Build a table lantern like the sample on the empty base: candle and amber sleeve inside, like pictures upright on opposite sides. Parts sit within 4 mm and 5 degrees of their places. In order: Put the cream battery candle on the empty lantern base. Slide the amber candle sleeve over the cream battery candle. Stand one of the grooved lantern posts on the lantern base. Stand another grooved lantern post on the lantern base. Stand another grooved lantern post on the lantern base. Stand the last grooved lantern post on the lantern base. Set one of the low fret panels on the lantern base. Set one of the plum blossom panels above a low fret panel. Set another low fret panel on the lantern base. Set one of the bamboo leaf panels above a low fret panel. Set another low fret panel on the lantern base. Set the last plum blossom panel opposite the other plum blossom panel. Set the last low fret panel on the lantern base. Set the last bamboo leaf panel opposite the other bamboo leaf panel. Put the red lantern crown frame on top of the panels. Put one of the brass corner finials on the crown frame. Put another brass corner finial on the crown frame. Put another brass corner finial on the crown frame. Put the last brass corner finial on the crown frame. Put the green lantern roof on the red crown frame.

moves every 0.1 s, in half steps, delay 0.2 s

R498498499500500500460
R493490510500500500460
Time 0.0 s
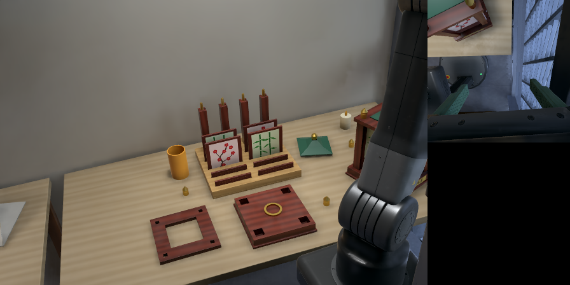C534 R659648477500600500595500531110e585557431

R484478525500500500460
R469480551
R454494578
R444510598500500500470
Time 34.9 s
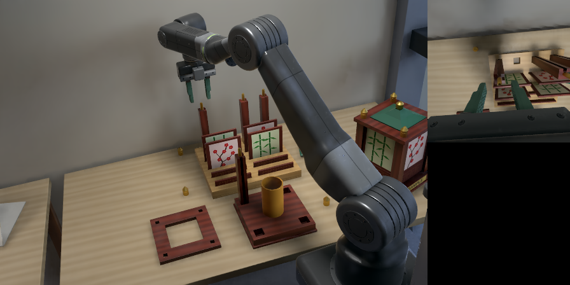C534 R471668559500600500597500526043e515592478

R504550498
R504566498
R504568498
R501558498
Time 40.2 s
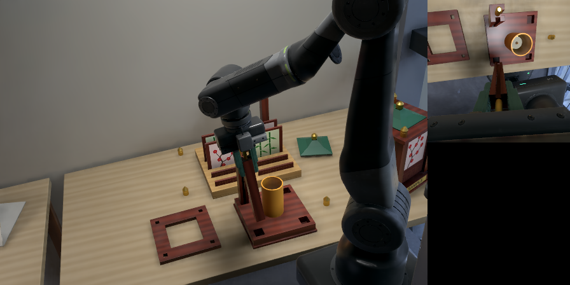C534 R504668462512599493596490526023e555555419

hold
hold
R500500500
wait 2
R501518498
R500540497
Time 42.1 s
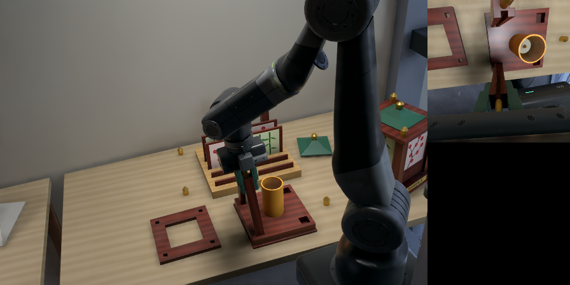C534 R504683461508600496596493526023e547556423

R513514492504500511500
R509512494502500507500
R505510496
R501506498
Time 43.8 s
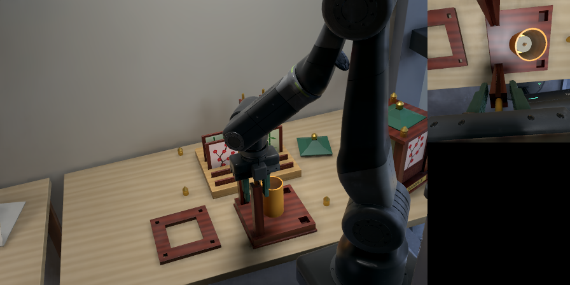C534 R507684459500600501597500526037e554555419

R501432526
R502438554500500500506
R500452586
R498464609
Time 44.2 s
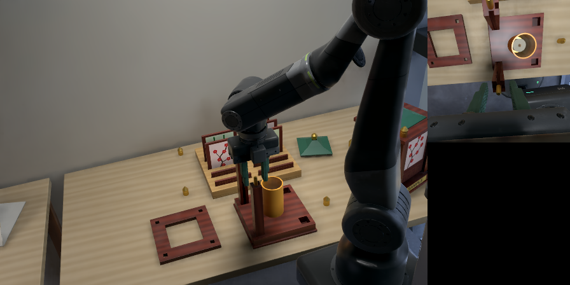C534 R507671463499600501597500526037e562554416

R500474620
R501482621
R500486623
R500488623
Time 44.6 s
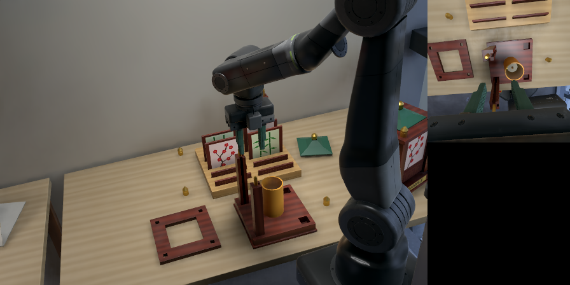C534 R507663486499600500597501526043e553556425

R500490623
R500492623
R500496623
R500496620
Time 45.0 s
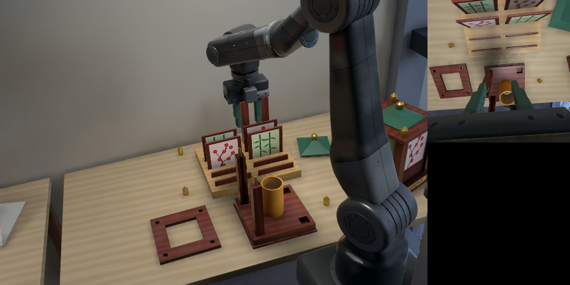C534 R506661513500600500597500526043e544561442

R500498620
R500500620
R501506618500500500500
R502512614
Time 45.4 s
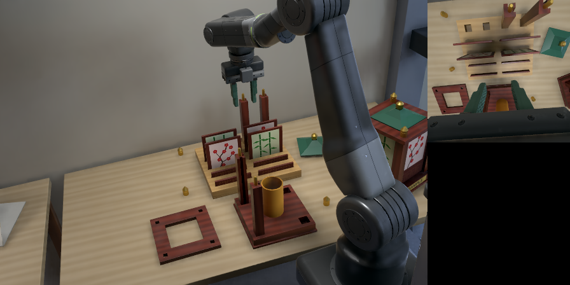C534 R506660540500600500597500526043e537570461

R501520598
R501524576
R501526546
R502524521
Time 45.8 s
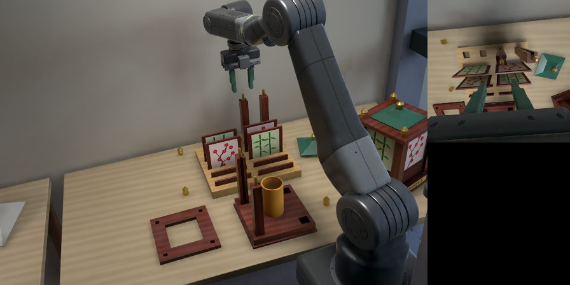C534 R505664563500600499597500526043e532583479

R501514506
hold
hold
hold
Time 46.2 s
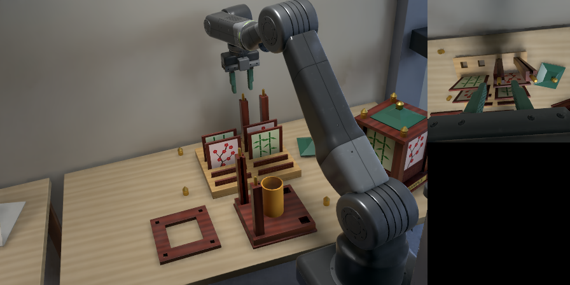C534 R505668568500600500597500526043e531586481

hold
hold
R501498496
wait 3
R501524498
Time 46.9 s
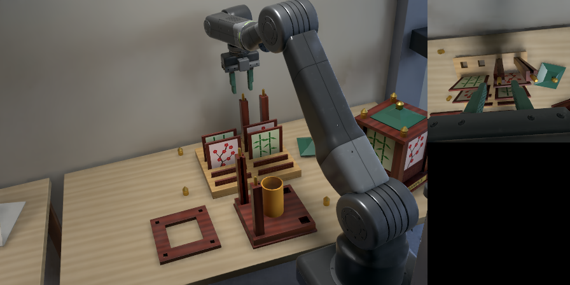C534 R505668567500600500597500526043e531585481

R503552500
R503568500
R501566498
R502556497
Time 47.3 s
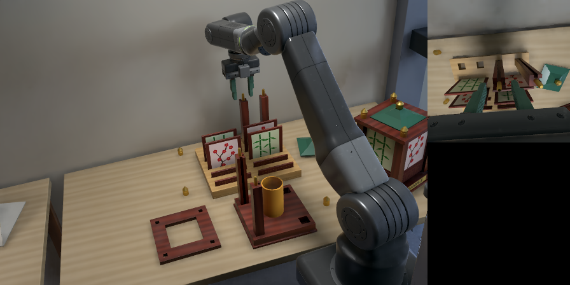C534 R506677568500600500597500526043e530588483

R502542497
R501522498
hold
hold
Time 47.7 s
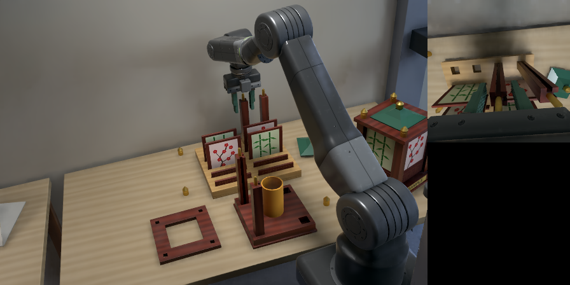C534 R506687567500600500597500526043e529591486

R501496498500498500460
R501498498500498500460
R501498498500500500460
hold
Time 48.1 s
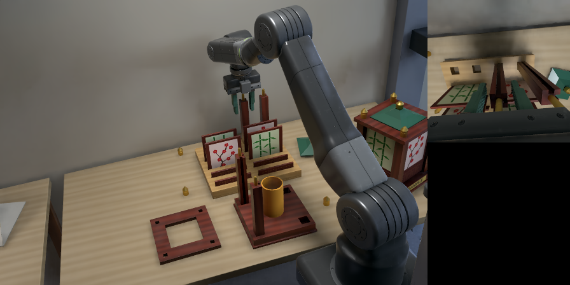C534 R506687567500600500596500527043e529591486

R501498498500500500473
hold
R501496498
R501482498
R501466498
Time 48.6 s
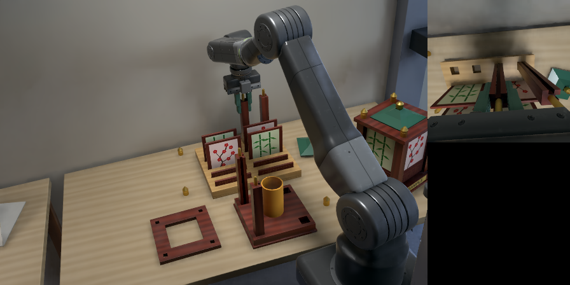C534 R506687567500600500596500526023e529591486

R501454498
R501450498
R501464498
hold
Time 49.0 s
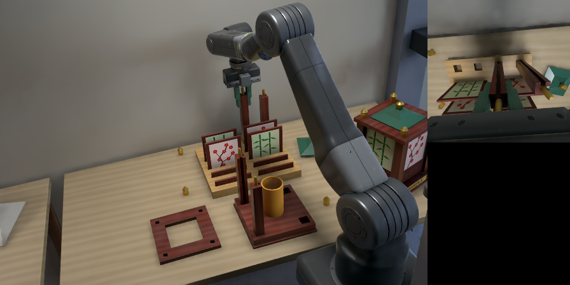C534 R506678568500600500596500526023e530588484

hold
hold
hold
R501474496
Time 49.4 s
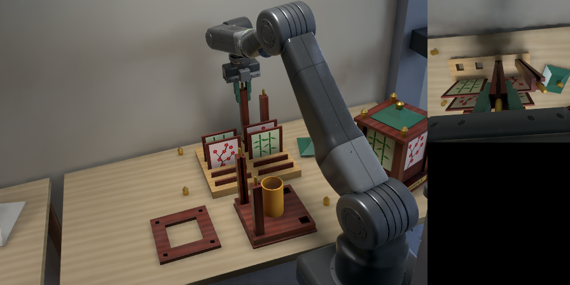C534 R506677567500600500596500526023e530588483

R502446494500496500500
R504414485500488500500
R508396473499480502500
R515394451499470502500
R520404430496460502500
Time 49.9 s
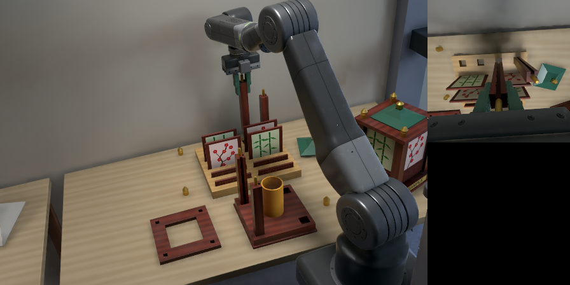C534 R506664565500600500595500532023e533582478

R526422409494454501500
R530440397494452501500
R533456387494450501500
R535468381494450501500
